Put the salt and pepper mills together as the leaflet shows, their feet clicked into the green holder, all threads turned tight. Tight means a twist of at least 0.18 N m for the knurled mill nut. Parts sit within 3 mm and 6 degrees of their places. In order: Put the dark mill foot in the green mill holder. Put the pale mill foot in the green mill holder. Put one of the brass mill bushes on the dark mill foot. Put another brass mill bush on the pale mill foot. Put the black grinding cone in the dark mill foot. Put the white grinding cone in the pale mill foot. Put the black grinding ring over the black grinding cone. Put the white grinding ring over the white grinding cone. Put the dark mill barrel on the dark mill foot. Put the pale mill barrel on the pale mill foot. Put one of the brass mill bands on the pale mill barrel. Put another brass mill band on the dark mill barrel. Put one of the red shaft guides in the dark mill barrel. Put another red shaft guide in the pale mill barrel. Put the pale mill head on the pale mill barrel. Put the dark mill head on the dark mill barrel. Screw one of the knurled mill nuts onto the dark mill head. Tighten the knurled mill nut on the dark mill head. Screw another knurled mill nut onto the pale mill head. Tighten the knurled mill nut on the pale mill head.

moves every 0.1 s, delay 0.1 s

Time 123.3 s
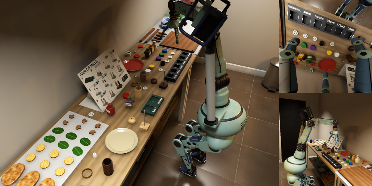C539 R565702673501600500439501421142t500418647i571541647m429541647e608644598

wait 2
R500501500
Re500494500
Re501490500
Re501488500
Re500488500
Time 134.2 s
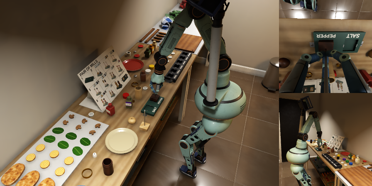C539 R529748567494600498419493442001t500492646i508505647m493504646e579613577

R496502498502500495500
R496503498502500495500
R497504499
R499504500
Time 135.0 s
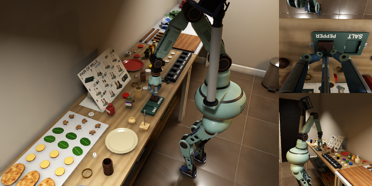C539 R528751566500600500418500442001t500492646i508504647m493504646e574616576

R500509500
R500511500i487493492m512493492
hold
R499500500
hold
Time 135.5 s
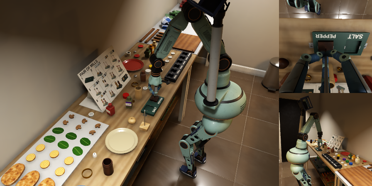C539 R528751566500600500418500442001t500492646i508504646m493503646e574616576

hold
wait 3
R500501500t500506497i490495495m509495495
R500500500t500502499i497499499m503499499
R500499500t500499500i501501500m499501500
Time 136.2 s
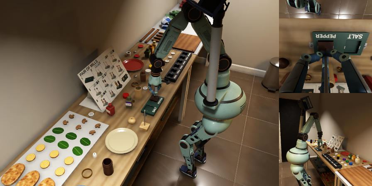C539 R527751566500600500418500442002t500491646i509504647m493503646e574616576

R500496500t500497500i503502500m497502500
R500484500500502500500t500495499i504503499m495503499
R500470501500504500500t500481499i516509499m484510499
R502458502500505500500t500482500i515509500m484510500
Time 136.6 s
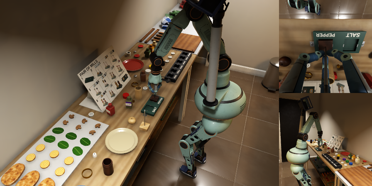C539 R527744566500600500417500445014t500485646i514507646m487507646e580612577

R505450504500506500500i512507500
R511449510500507499500
R517455517499507499500i501501500
R519469519499505500500
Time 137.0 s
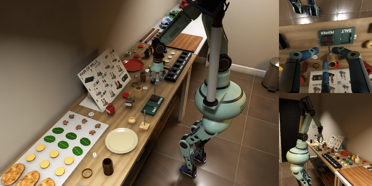C539 R532722571500600500411499453042t500471646i525514646m475515646e598604580

R517482516500504500500
R510493509
R503498503
hold
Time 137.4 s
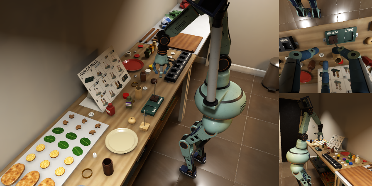C539 R537717575499600500410499457042t500471646i525514646m475515646e606602581

hold
B500501501
B500504502
B500508504
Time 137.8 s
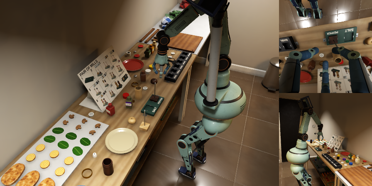C539 R537717574499600500410499456042t500471646i525514646m474515646e605602580

B500513507
B500517509
B500521511
B500525513
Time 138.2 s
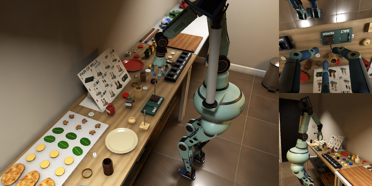C539 R532717566500600500411499454042t500471646i525514646m474515646e601602574

B500528515
B500531516
B499533518
B499534519
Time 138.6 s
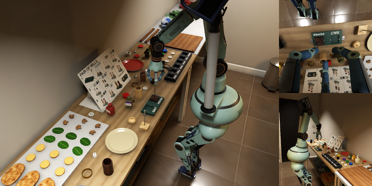C539 R525717551500600500414499450042t500471646i525514646m474515646e593602562

B500536519
B500537519
B499538520
B499537520
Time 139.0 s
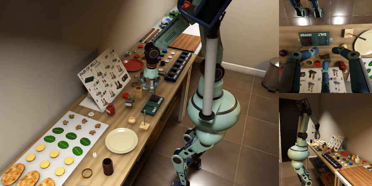C539 R517718532500600500417500445042t500471646i525514646m474515646e584602548

B500537520
B500535519
B499533518
B499531516
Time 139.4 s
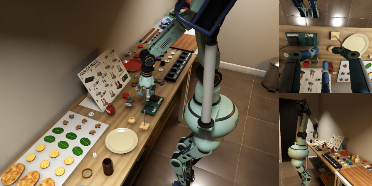C539 R510718514500600500420500440042t500471646i525514646m474515646e577602533

B500529515
B500525513
B500521512
B500517510
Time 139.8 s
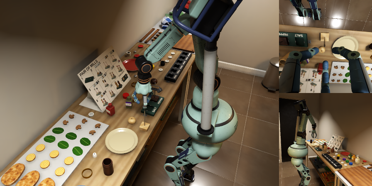C539 R506718500500600500423500437042t500471646i525514646m474515646e572602522

B500514507
B500510505
hold
hold
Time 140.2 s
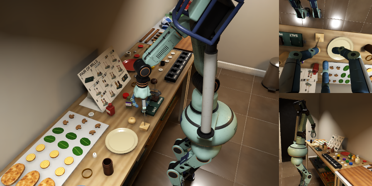C539 R505718494500600500424500435042t500471646i525514646m474515646e570602518

R501500502500500500500
hold
R499500499
hold
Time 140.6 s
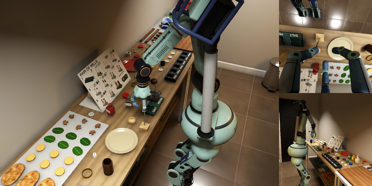C539 R505718495500600500424500435042t500471646i525514646m474515646e570602518

hold
hold
R508512514500505500500
R514522525500508500500
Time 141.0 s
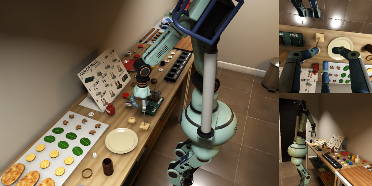C539 R507720497500600500422500438042t500471646i525514646m474515646e571602518

R510515518500506500500
hold
R500500500
R500500500
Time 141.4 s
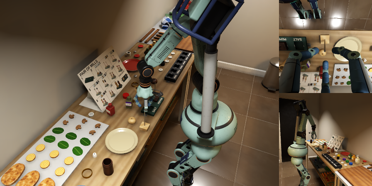C539 R509724502500600500419500442042t500471646i525514646m475515646e571602519

hold
hold
R500511501t500505500i496498500m504498500
R501524503
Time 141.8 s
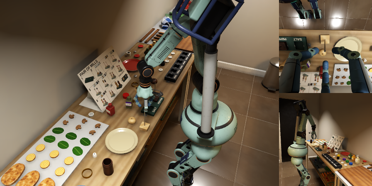C539 R509725502500600500419500442041t500472646i525514646m475515646e569603519

R500535502i496498500
R500541501t500505500i496498500m504498500
R500542501t500504500i496498500m504498500
R500537500t500504500i496498500
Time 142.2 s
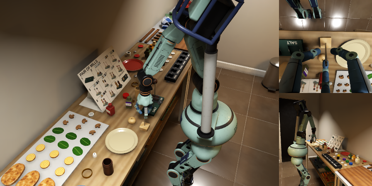C539 R509742503500600500419500442030t500478646i520511647m480512646e555607516

R501530500t500505500i496498500m504498500
R501521500i496498500m504498500
R500512500t500505500i496497500m504498500
R500506500501500500500t500505500i496497500m504497500
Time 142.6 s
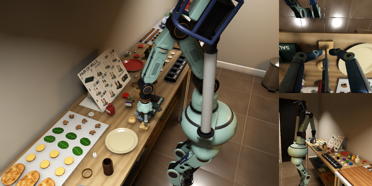C539 R510752503500600500419500442020t500483646i515509647m484510646e546612514

Ri496497500m504497500
R500501500500500500500t500505500i496498500m504497500
Rt500505500i495498500m504498500
Ri495498500m504498500
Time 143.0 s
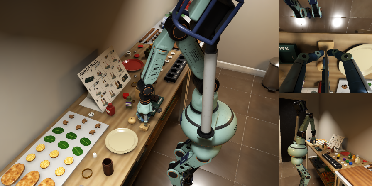C539 R510753503500600500419500442009t500489646i511506647m488507646e546612514

Rt500505500i495497500m504498500
Rt500505500i500500499m504497500
Rt500505500i500500499m504497500
Rt500501499i496498498m501499499
